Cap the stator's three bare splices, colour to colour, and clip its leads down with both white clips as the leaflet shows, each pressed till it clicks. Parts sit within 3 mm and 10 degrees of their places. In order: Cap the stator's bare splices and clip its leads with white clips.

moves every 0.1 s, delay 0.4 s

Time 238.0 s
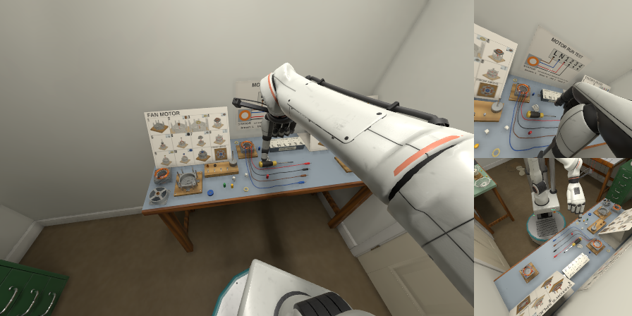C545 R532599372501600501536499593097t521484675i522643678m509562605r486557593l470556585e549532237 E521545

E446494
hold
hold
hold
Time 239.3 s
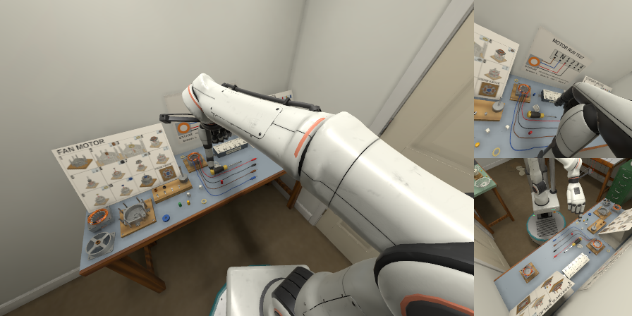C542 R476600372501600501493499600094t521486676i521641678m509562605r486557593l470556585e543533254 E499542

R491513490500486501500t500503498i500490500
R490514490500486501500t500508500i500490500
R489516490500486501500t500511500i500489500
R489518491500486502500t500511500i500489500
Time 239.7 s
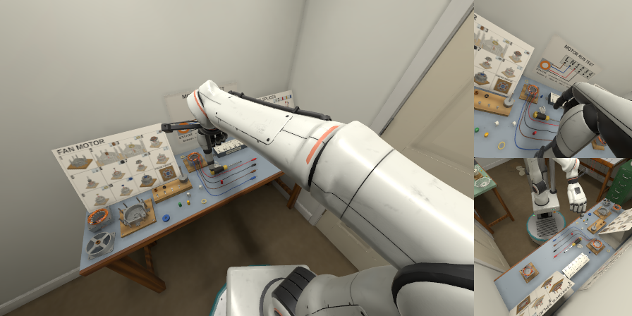C542 R472604368501600502475499597072t522501677i522626678m509562605r486557593l470556585e545533251 E499542

R488518492500487502500t500510500i500489500
R488519493500487501500t500510500i500488500
R487520494500487501500t500510500i500494500
R487520495500486502500t500510500i500494500
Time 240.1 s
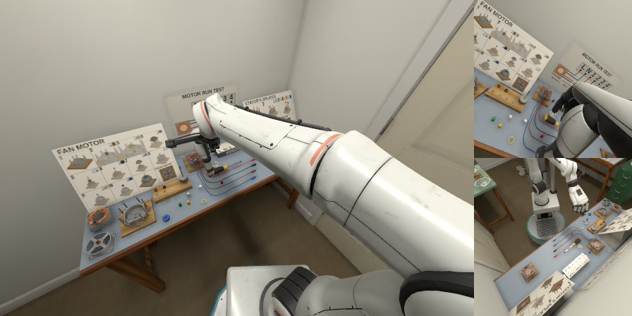C542 R467611364500600502454498589055t522511677i522612678m509562605r486557593l470556585e545534250 E499542

R486519496500486502500t500510500
R486521497500486502500t500505500i500498500
R485520498500487502500t500507499i500491498m500500499r500501499l500500499
R485520499500487502500t499502500i499499500m500500501r500500501l501500500
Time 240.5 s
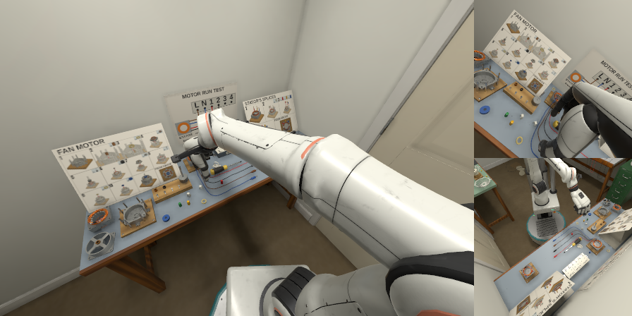C542 R461619361500600502437498578038t522523677i522603678m509562605r486557593l470556585e543533253 E499542

R485520500500486502500t500503499i500497499m500500501r500500501
R485521501500486502500t501510498i501492498m500500497r500501498l501500498
R486520503500486502500t500502500i500501500m500501500r500501500l500500501
R486519503500486502500i499504501m500500501r500500501l500500501
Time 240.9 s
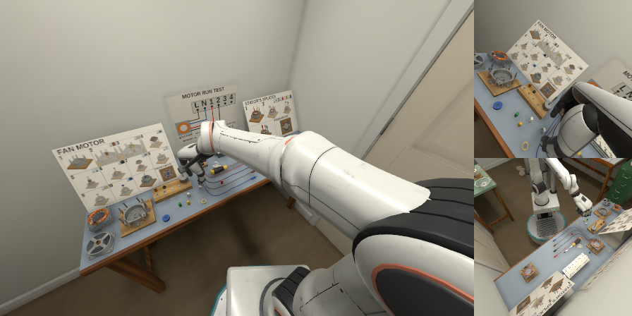C542 R454629360499600502422498563026t522531676i522596678m509562605r486557593l470556584e539533260 E499542

R487518504500487502500
R488518504500487502500
R490516505500488502500
R492512504500490502500
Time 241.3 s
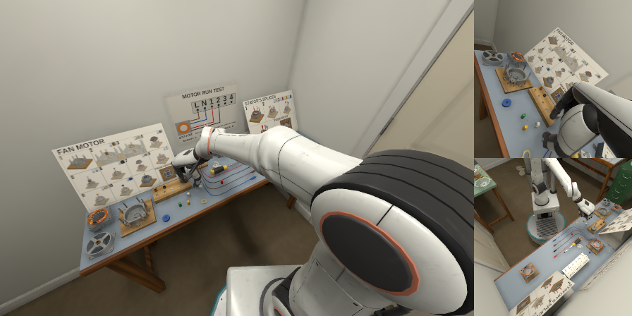C542 R448638361498600502410497544023t522535676i522597678m509562605r486557593l470556585e533534269 E499542

R494509503500493502500
R497507502500496501500
R499505501
R500502500
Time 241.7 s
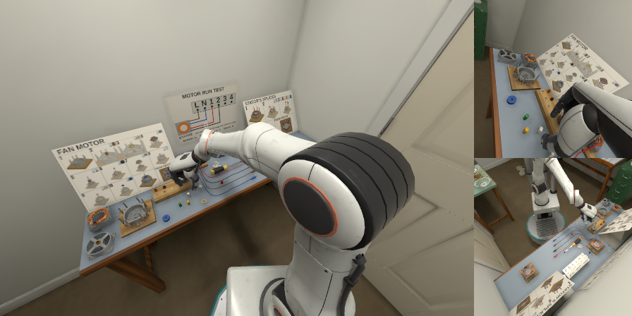C542 R443645363496600501404496527025t522534676i522599678m509562606r486557594l470556585e527536279 E499542

hold
hold
hold
hold
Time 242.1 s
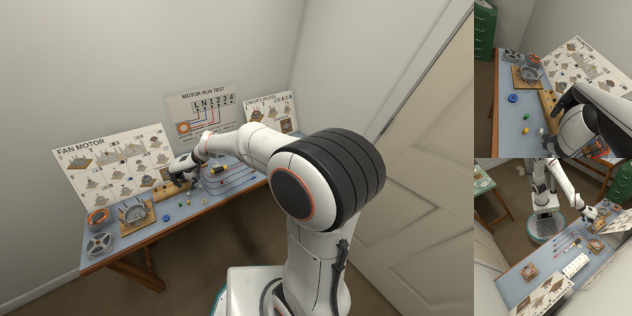C542 R442648364496600501403496524025t522534676i522599678m509562606r486557594l470556585e526537282 E499542

hold
R501499499
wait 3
R502509499t500505500i500495500
R502519500
R502525500t500505500i500495500
R501523500t500504500i500494500
R501516499t500503500
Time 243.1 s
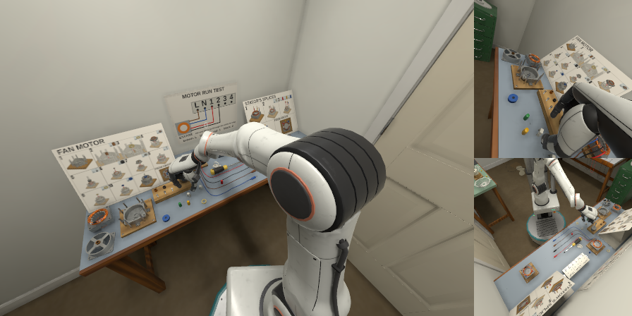C542 R441648364496600501403495524025t521534676i522599678m509562606r486557594l470556585e525537282 E499542

R501507499t500504500i500494500
Rt499504500i500494500
Ri500494500
Rt500504500i501494500
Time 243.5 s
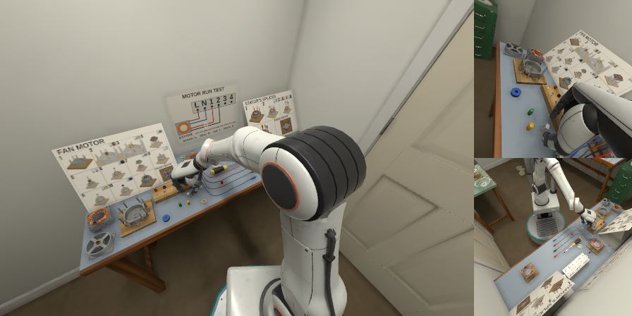C542 R442659364496600501403496524016t522540676i522592678m509562606r486557594l470556585e523539286 E499542

Rt500504500i500494500
Rt500504500i500494500
Rt500504500i501494500
Rt500501500i500497499
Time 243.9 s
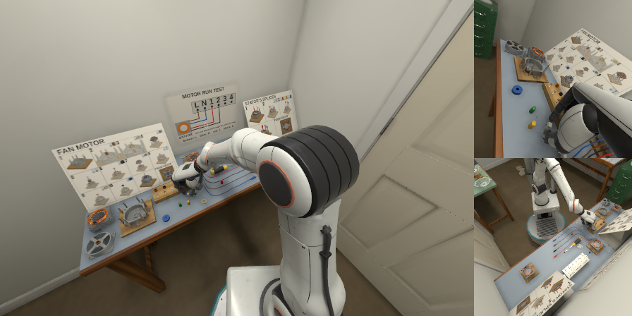C542 R442660364496600501403496524008t521544677i522585679m509562606r486557594l470556585e523539287 E499542

Rt500505499i501494498m500500499r500500498l500500499
Rt501510497i502490496m500499495r500500496l501500496
Rt501513496i502488496r500500496
Rm500500495r500500496l501501496
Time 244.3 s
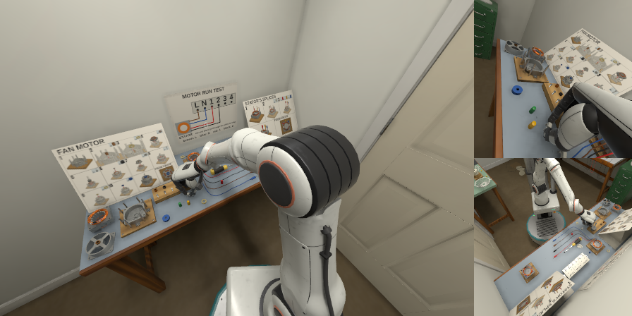C542 R442660364496600501403496524002t521548677i523580679m509562606r486557594l470556585e523539287 E499542

R501499500t502512496i502488496m500500495r500500496l501501496
R503494501r500500496
R506488502m500500496r500501496l500501497
R509485504500505500500m500500496r500501496l500501497
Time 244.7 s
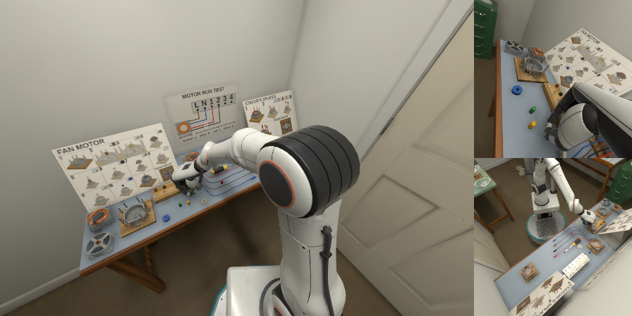C542 R442660364496600501403496524000t521549676i523578678m509561601r486557590l470556581e523539286 E499542

R512486507500510500500
R519486510500514500500m500500496r499501496l500501497
R525485514500517500500
R529485517500518500500m500501497r499501497l500501497
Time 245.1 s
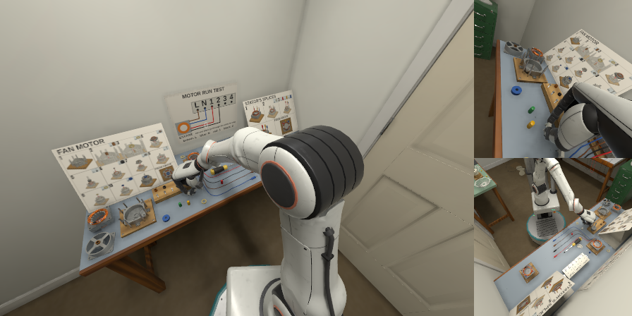C542 R443656364496600501403495525000t522549676i524578678m509561596r486557585l470557577e525538284 E499542

R532487518500518499500m500502498r500502498l500501498
R534488520500518499500
R537488522500518499500
R540490524500518498500t502512497m500501499r499502499
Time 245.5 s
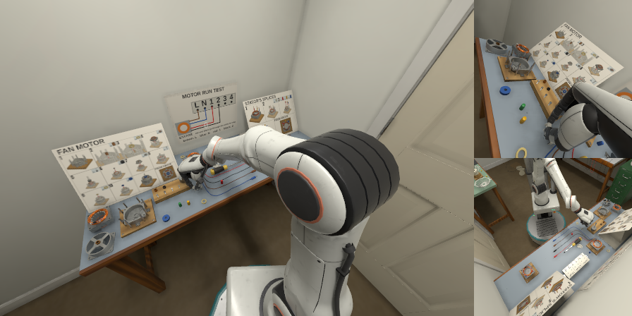C542 R452650370495600502411495546000t522549676i524578678m509562592r486558581l469559574e530535278 E499542

R541491525500518498500
R542491526501519499500
R542492525501518499500
R544493526500518498500
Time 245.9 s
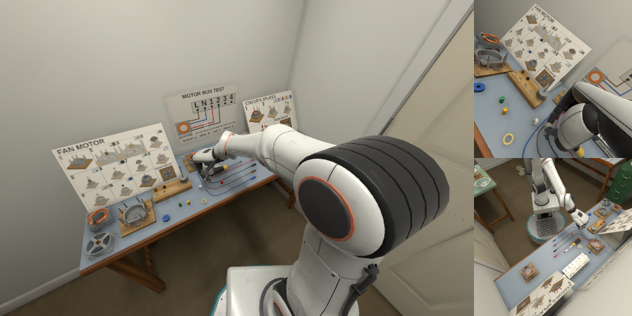C542 R467645379495600502427495568000t522549676i524578678m509563590r486560580l469559572e533534274 E499542

R544493527500518498500
R545493528501518498500
R546494528501518498500
R545495527500518498500
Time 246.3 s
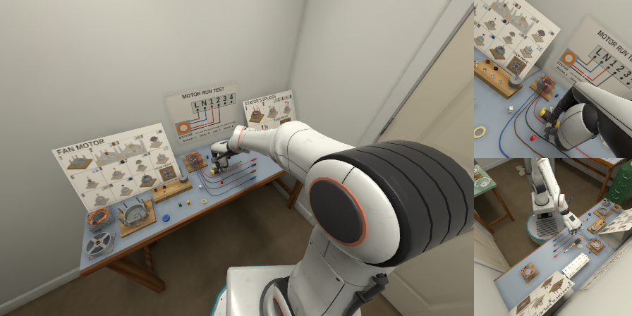C542 R485641391496600503449495586000t522549676i524578678m509564589r485561579l469560572e535534273 E499542

R546495527500518498500
R545495527501518498500
R545495528501518498500
R545496528501518498500
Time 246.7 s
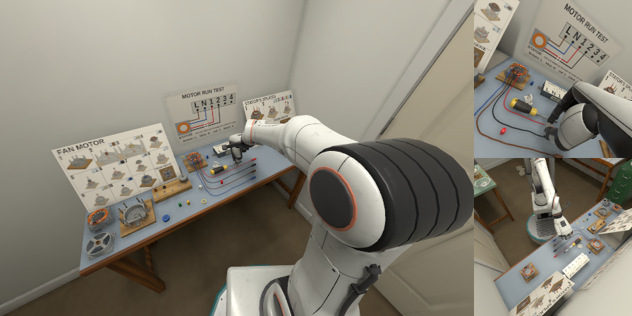C542 R504639403497600504474496596000t522549676i524578678m509564589r485561579l469560572e536535277 E499542

R546497528501518498500
R546497527500518498500
R545497527500518498500
R545498527501518498500
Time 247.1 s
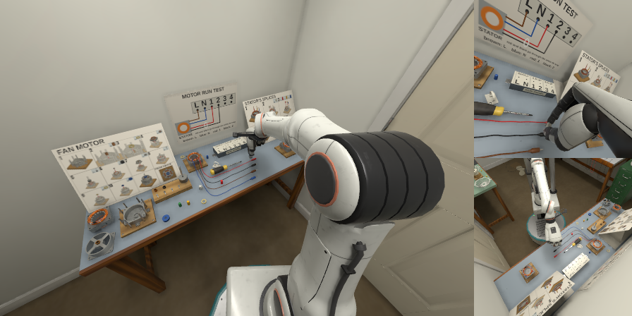C542 R524637415498600504501496600000t522549676i524578678m509564589r485561579l469560572e537536284 E499542

R544498527501518498500
R543499527501518498500
R543499526501519498500
R542500525500519499500
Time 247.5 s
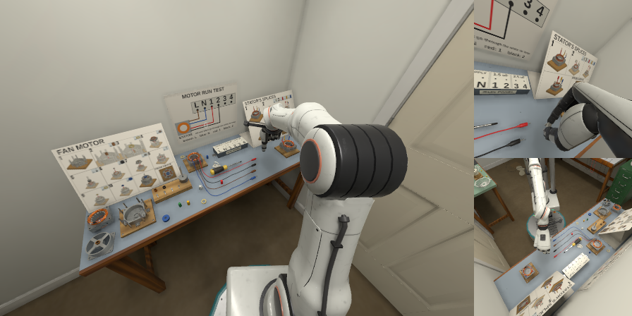C542 R543636427500600503528497596000t522549676i524578678m509564589r485561579l469560572e539540295 E499542

R539500524500518499500
R537502524501518498500
R535503523501518498500
R533504520500518498500
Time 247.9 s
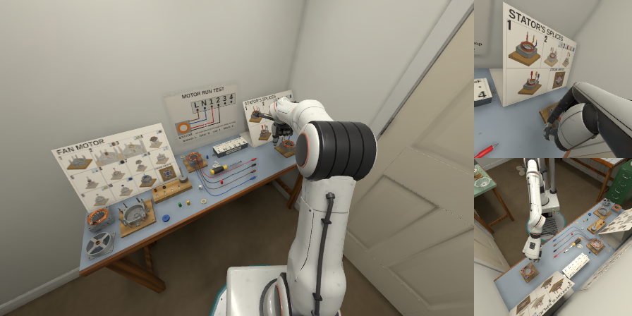C542 R562636439501600503553497585000t522549676i524578678m509564589r485561579l469560572e542547307 E499542

R530504519500518498500
R524505516500516499500
R519506512500513499500
R515507509500509499500
